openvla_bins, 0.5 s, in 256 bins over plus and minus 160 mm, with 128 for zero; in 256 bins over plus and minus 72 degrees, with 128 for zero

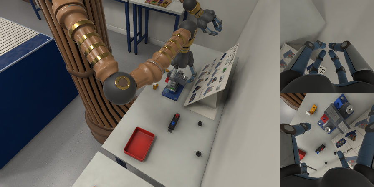R 208 -100 927, 1 63 78, 87 39 -32, 134, tips 0 -81 179, 146 0 157, 0 73 179, -146 0 157. L 531 -438 1135, 79 44 42, 32 -89 34, 19, tips 0 19 179, 20 0 179, 0 -19 179, -19 0 179. Base. Camera 845, 0 -63 -78

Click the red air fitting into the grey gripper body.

118 171 115 128 116 114 126 128 141 128 128 128 128 128 114 128 128 128 128 128 128 128 128 128 128 25 128 128 128 128 128 128 128 128 128 128 128 128 128 128 128
